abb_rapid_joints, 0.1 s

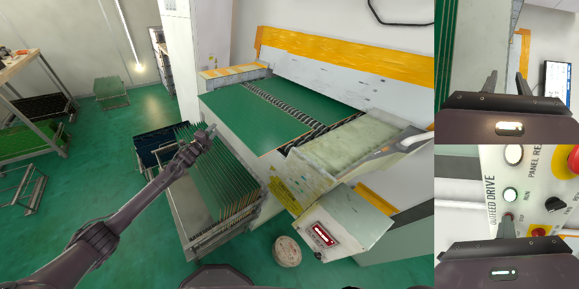R joints 121 98 -66 81 -41 -39 -26, 398 -809 1349, 61 -79 5, -9 -13 -99, 0. L joints 31 20 -45 80 3 1 -53, 703 -7 867, 82 -57 5, -3 6 100, 40. Torso joints 605. Base. Head -2 44. Camera 136 -5 1319, 71 -2 -70, -3 -100 0
T_ROB_R: MoveAbsJ [121.2,97.7,-66.1,81.0,-40.6,-38.9,-25.9], vmax, fine, tool0;
T_ROB_R: g_MoveTo 0.0;
T_ROB_L: MoveAbsJ [31.2,20.1,-45.0,79.7,2.8,1.2,-53.0], vmax, fine, tool0;
T_ROB_L: g_MoveTo 40.4;
Set_torso [604.6];
Set_base [0.0,0.0,0.0];
Set_head [-1.7,44.2];

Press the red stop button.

T_ROB_R: MoveAbsJ [120.9,97.0,-66.0,79.6,-39.8,-38.5,-26.8], vmax, fine, tool0;
